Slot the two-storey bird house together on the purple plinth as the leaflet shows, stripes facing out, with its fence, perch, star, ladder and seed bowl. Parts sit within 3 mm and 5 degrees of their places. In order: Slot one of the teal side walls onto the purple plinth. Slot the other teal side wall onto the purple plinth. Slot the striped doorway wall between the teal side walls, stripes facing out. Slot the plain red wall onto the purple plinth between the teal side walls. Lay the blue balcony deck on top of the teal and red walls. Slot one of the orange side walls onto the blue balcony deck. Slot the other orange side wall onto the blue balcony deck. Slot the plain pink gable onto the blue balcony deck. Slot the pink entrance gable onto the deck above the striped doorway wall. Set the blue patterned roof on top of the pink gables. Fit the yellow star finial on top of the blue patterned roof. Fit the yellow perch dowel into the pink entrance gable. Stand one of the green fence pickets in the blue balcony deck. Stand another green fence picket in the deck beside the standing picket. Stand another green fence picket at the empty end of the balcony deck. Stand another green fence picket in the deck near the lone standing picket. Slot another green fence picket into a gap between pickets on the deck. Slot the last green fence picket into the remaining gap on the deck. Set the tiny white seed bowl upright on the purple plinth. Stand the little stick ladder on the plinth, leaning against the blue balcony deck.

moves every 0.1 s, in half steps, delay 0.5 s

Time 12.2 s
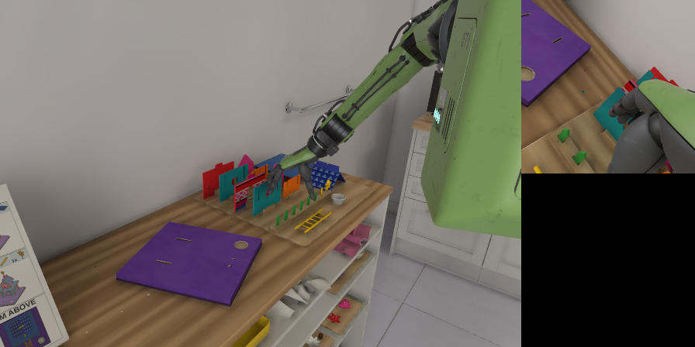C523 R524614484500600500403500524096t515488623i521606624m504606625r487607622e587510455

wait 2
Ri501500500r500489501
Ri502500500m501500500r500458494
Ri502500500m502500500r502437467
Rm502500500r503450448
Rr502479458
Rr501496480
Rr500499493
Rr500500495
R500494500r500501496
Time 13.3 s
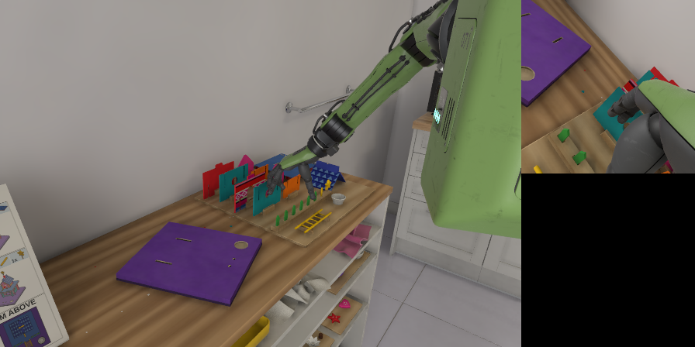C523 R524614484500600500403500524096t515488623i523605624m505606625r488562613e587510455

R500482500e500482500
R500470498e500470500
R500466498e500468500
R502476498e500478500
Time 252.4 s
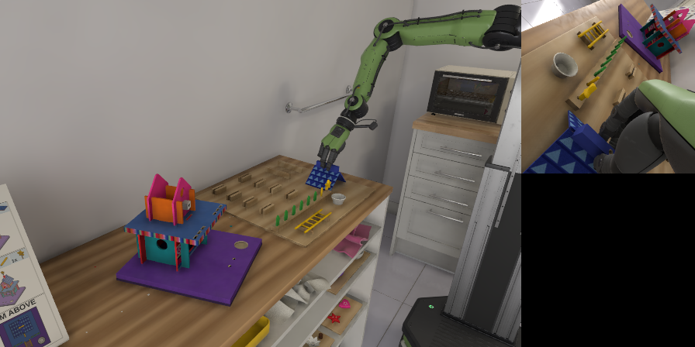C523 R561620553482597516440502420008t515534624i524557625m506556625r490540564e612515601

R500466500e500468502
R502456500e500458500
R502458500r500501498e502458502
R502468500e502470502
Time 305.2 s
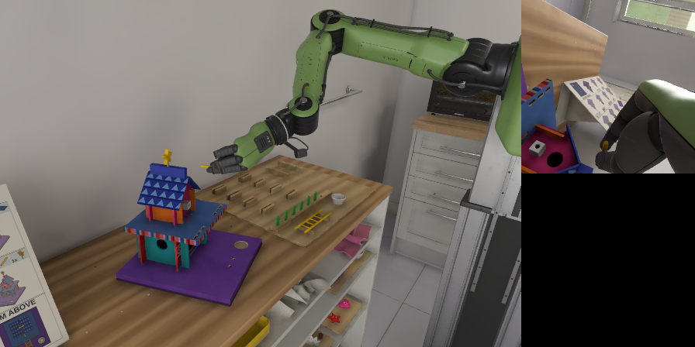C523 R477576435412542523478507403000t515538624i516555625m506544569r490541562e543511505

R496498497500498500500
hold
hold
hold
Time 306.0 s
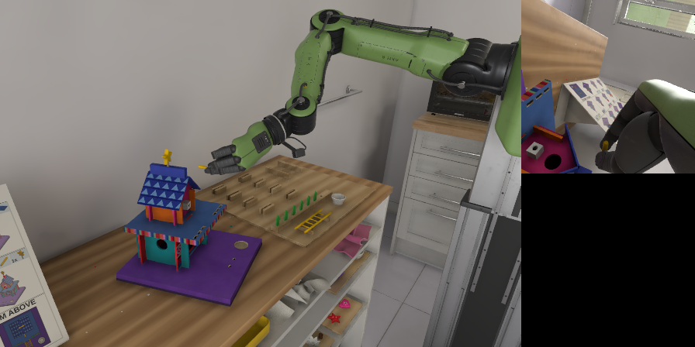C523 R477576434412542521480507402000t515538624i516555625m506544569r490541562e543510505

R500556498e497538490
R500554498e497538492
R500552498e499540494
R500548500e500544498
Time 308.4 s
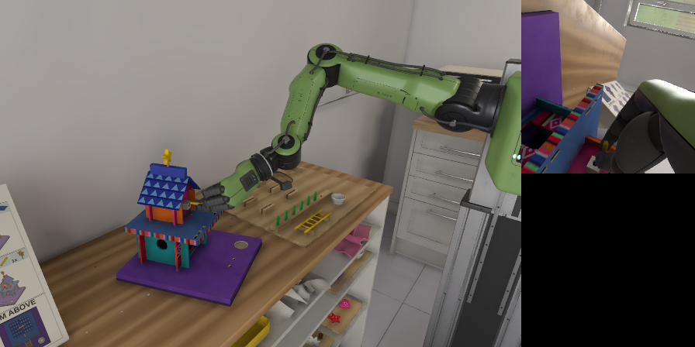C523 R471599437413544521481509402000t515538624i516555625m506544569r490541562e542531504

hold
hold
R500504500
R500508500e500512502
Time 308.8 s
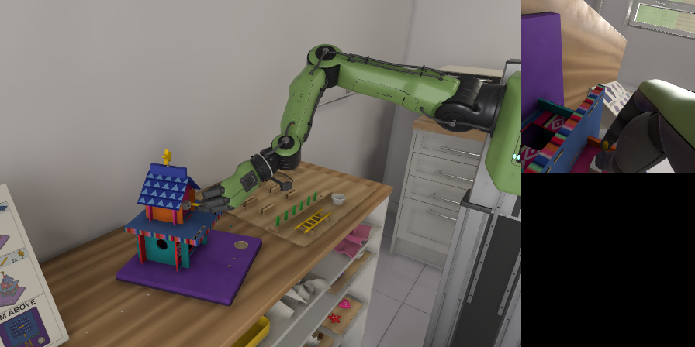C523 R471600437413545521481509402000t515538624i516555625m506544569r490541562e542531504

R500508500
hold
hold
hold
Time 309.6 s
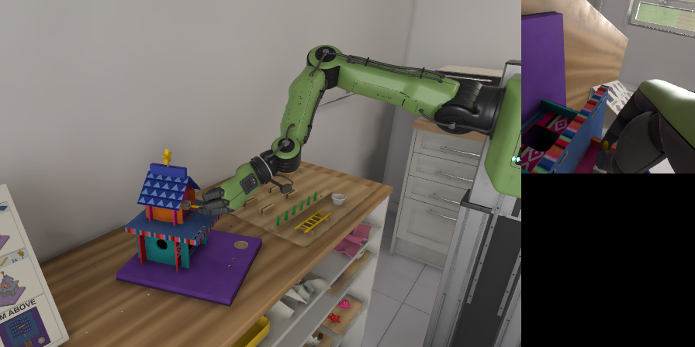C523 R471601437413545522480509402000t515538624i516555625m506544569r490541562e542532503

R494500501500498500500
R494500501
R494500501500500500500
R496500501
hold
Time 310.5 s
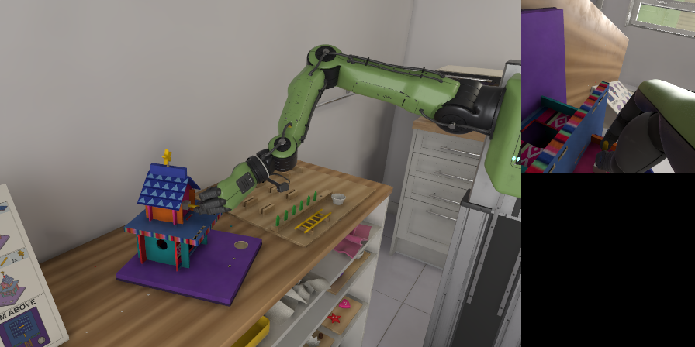C523 R469601437413545522480509402000t515538624i516555625m506544569r490541562e542531503

R492500501502500500500
R492498501
R492500501
R494500501
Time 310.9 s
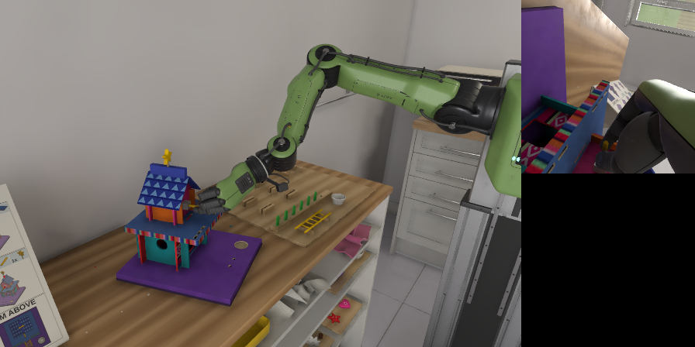C523 R469601437414545522480509402000t515538624i516555625m506544569r490541562e542531502

R496500501
hold
hold
hold
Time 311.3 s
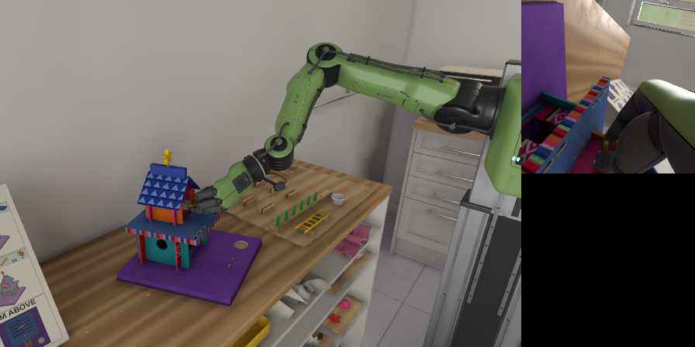C523 R467601438414545522480510402000t515538624i516555625m506544569r490541562e542530501

R500496500
R500492500e500494500
hold
hold
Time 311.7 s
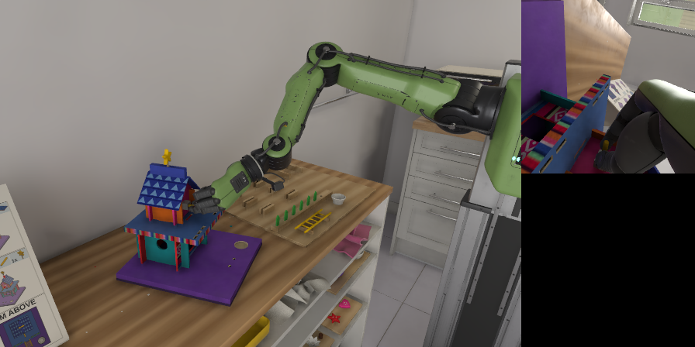C523 R466601438414545522480511403000t515538624i516555625m506544569r490541562e541530500

hold
hold
hold
R504498499
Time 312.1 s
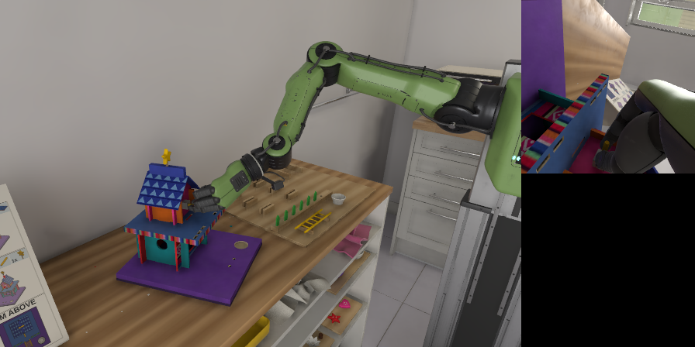C523 R466600438414545522480510402000t515538624i516555625m506544569r490541562e541529501

hold
hold
hold
hold
R500504500
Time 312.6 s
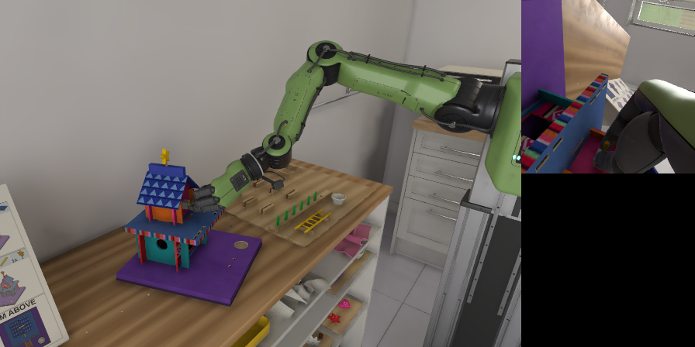C523 R466600438414545522480510403000t515538624i516555625m506544569r490541562e541529501

R500506500e499504496
Re500506498
hold
hold
R502500500
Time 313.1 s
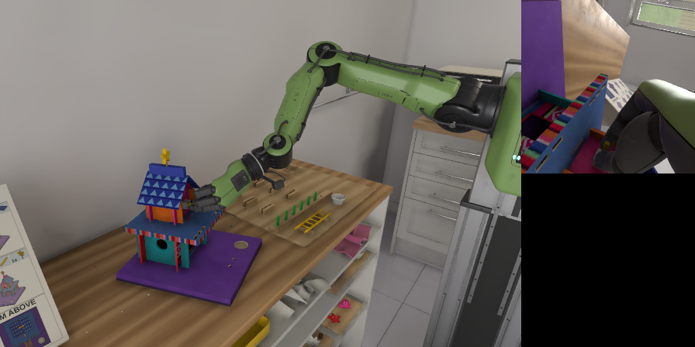C523 R466600438414545522480510402000t515538624i516555625m506544569r490541562e542529501

hold
Rt500501500
Ri500499500
Rt500499500i500501500
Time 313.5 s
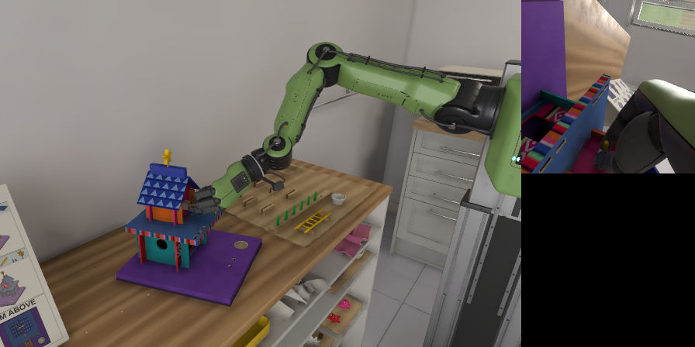C523 R466601438414545522480510402000t515538624i516555625m506544569r490541562e542530501

Rt500498500i500502500
Rt500497500i499504500
Rt500496500i499505500
Ri499505500m500500502r500500502
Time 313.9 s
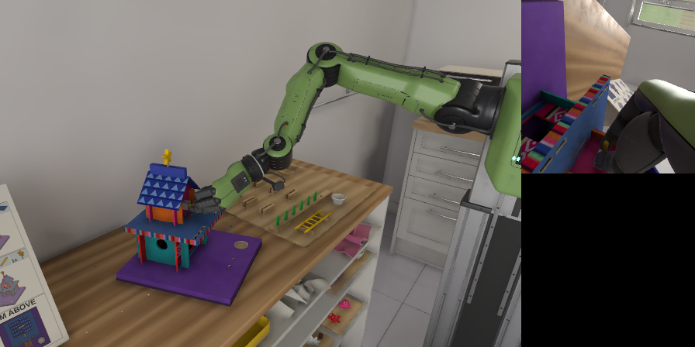C523 R467601438414545522480510402000t515537624i516555625m506544569r490541562e542530501

Rt500497500i499504500r500499503
Rm500500502r500499503
Rt500498500i500502500m500500502r500500502
Rm500500502
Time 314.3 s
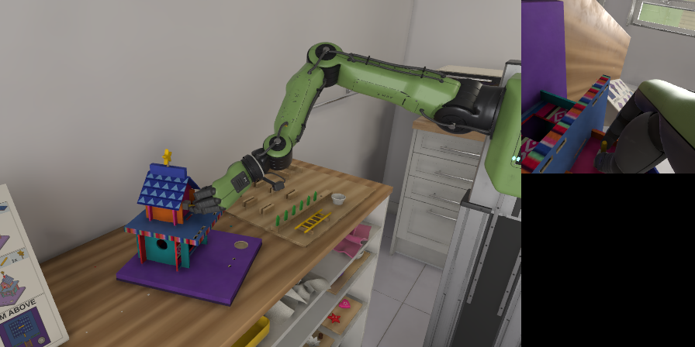C523 R467601438414545522480510402000t515535624i516557625m506544569r490541562e542530501

Rm500500502r500500501
hold
hold
R508500497
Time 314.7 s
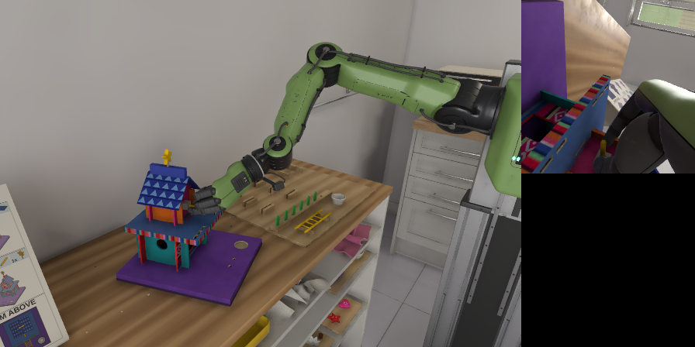C523 R467601438414545522480510402007t515531624i515563625m506544572r490540565e542530501

R513500494
R512498496
hold
R500500500500500500500
R500500500
R500498500
R502488500e500490500
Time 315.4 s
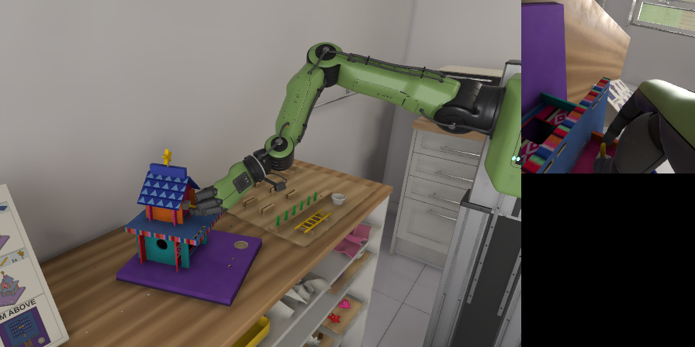C523 R468601437414545522480510402008t515530624i516563625m506544574r490540566e542530501

R502472500e500472498
R502458500e500460500
R502454500e500456500
R500458500e500460500
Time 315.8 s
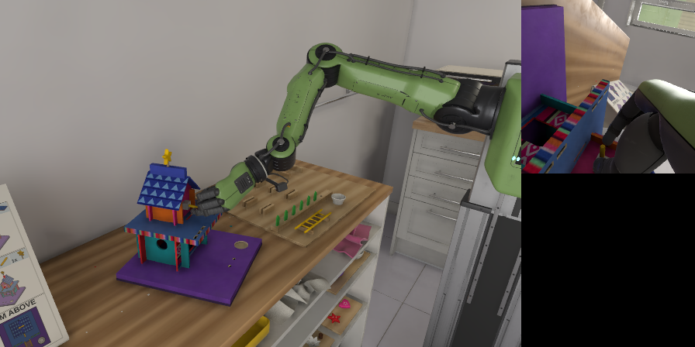C523 R468601437413545522480510402008t515530624i516563625m506544574r490540566e542530502

R500472500e500472500
hold
hold
R500500500
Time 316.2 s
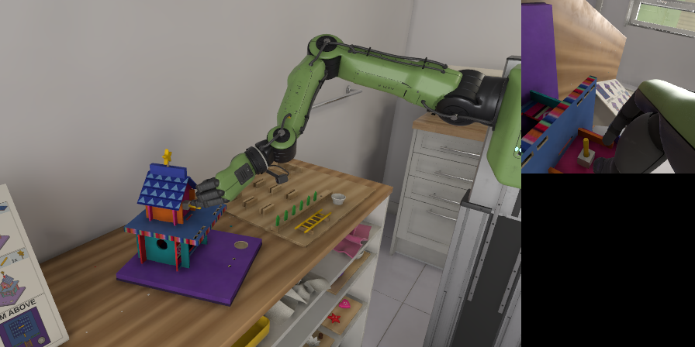C523 R468595437413545522481510402008t515530624i516563625m506544574r490540566e542525502

hold
hold
B498500500
B489500500
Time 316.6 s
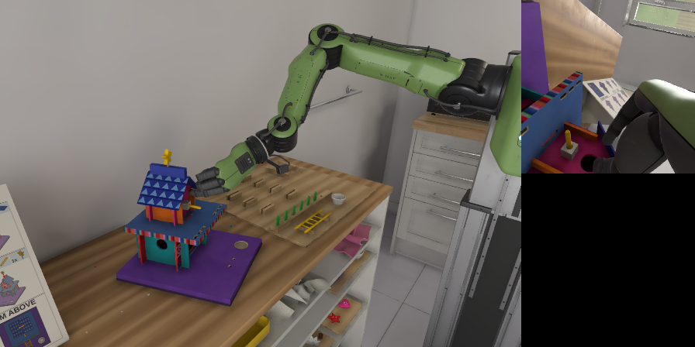C523 R469590437413545522481510402008t515530624i516563625m506544574r490540566e542519502

B473500500
B458500501
B449500501
B447500500
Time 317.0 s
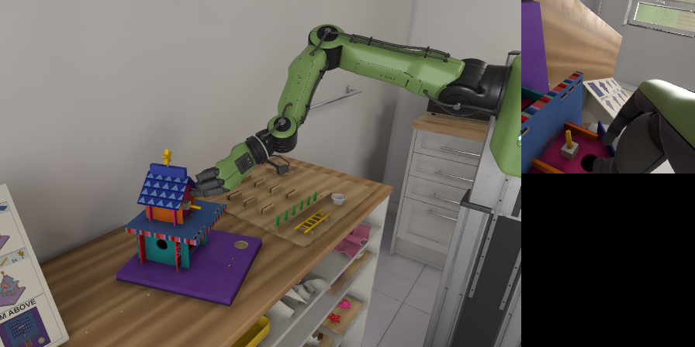C523 R469590437413545522480510402008t515530624i516563625m506544574r490540566e542519502

B451500500
B460500501
B474500501
hold
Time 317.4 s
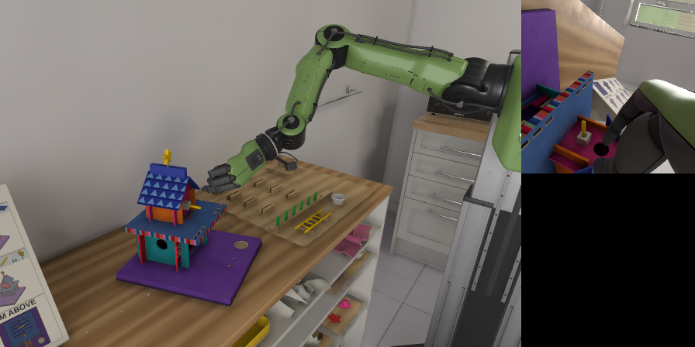C523 R476590447413545522481510402008t515530624i516563625m506544574r490540566e548519510

hold
hold
hold
hold
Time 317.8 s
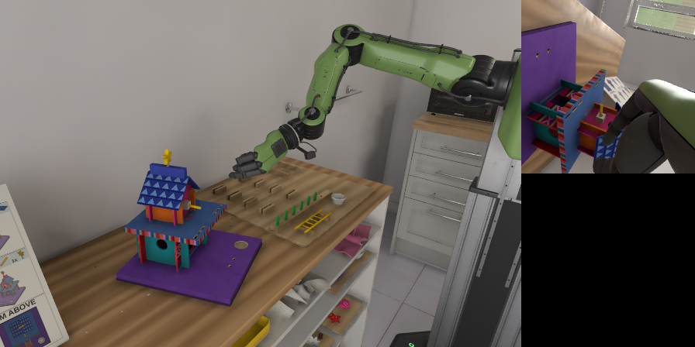C523 R488590463413545522481510402008t515530624i516563625m506544574r490540566e560519527

R515512508495504495500t500499500i499501500
R525532509489510489500
R534548512486516484500i500501500
R540556515483518482500
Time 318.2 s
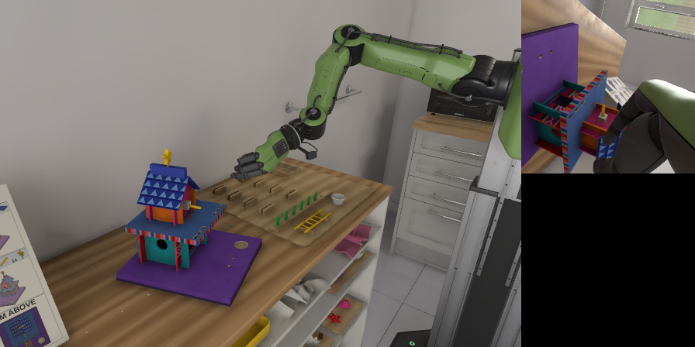C523 R488590463413545522481510402008t515530624i516563625m506544574r490540566e562519528

R549558518481520480500
R551554519479520481500
R551552519480522483500
R551552519481522482500
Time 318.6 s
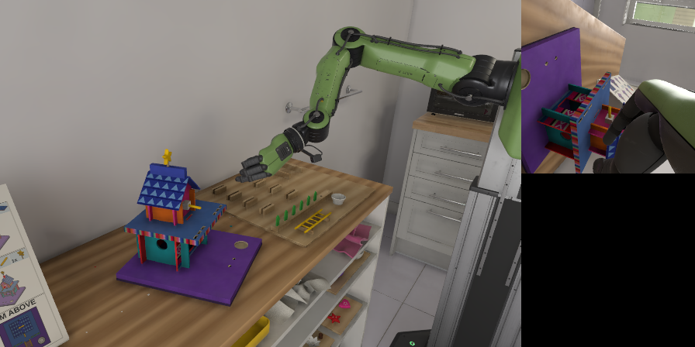C523 R492595465417550523476506403009t515530624i515564625m507544574r490540566e562521529

R551548519481522482500
R549544520482522484500
R538532515486518488500
R528522510493512491500
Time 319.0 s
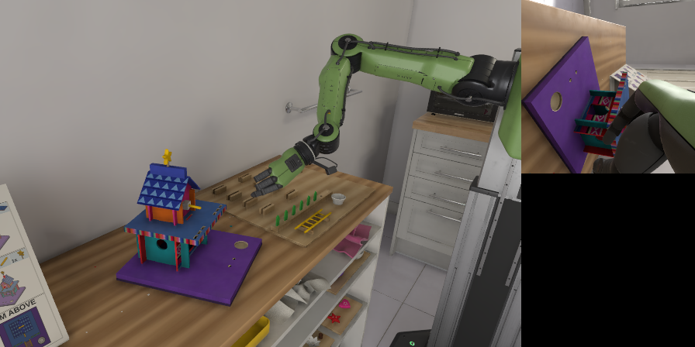C523 R503607469429565526462496407010t515530624i515564625m507544574r490540566e562526532

hold
R504504499
R500500500500500500500
hold
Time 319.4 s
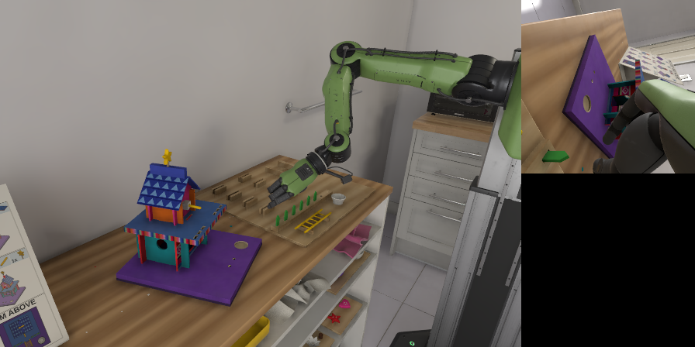C523 R514617474442577527447490416010t515530624i515564625m507544574r490540566e563531535

hold
R500502500
R502512500e500512502
R502526500e503530504
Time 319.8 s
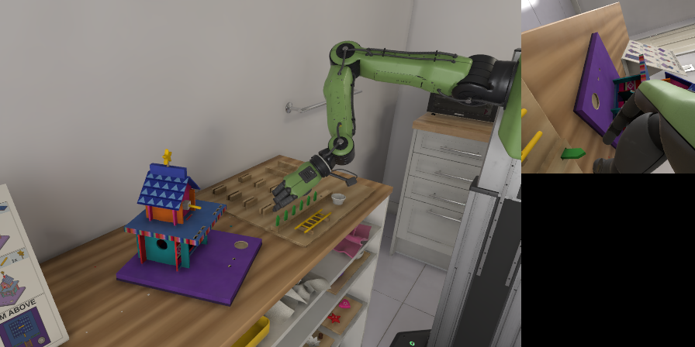C523 R516619474445579528444490418010t515530624i515564625m507544574r490540566e563531534

R500538500e500540500
R498542498e500542500
R500534498e500534500
hold
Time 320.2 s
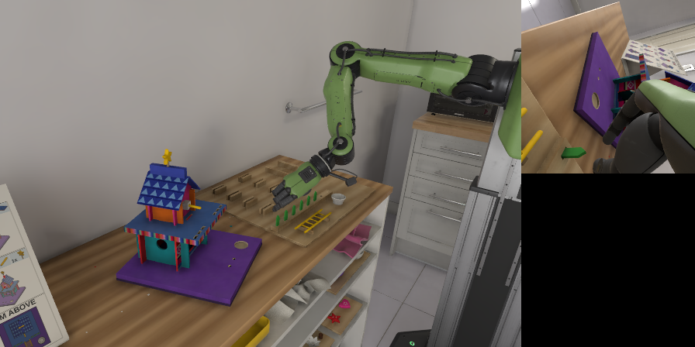C523 R516620475445579528444490418010t515530624i515564625m507544574r490540566e563531534

R502502500
hold
hold
hold
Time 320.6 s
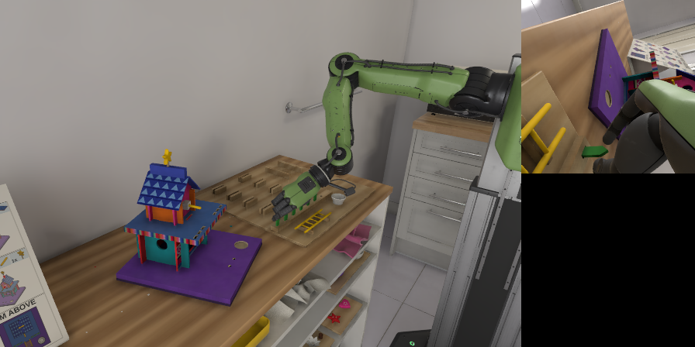C523 R516628475445579528444490418010t515530624i515564625m507544574r490540566e563539535

Rt500504500i500496500
hold
Ri500496500
Rt500503500i500496500
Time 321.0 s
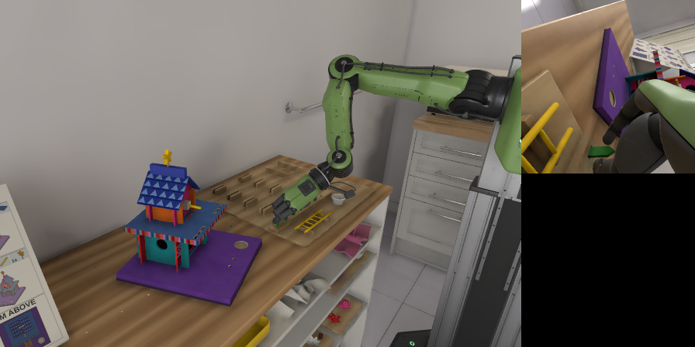C523 R516629475445579528444490418010t515530624i515564625m507544574r490540566e563540534

Ri500496500
Rt500503500i500495500
Rt501501500i501498499
Rm500500498r500500498
Rm500500497
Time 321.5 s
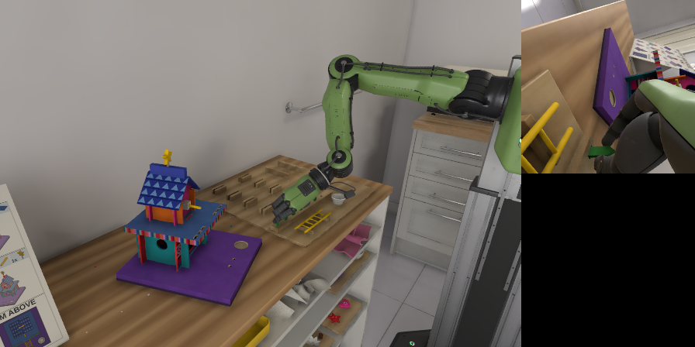C523 R516629475445579528444490418004t515533624i516560625m507544574r490540566e563540534

Rt500503499i500497499r500500498
Ri500497500m500500498r500501498
hold
hold
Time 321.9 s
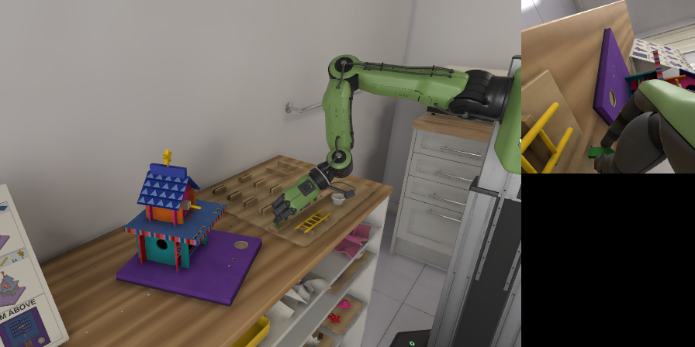C523 R516629475445579528444490418002t515534624i516558626m506544574r490540566e563540534

R500496500e503500504
R500484500e503488504
R500466500e503472504
R500452500e503464508
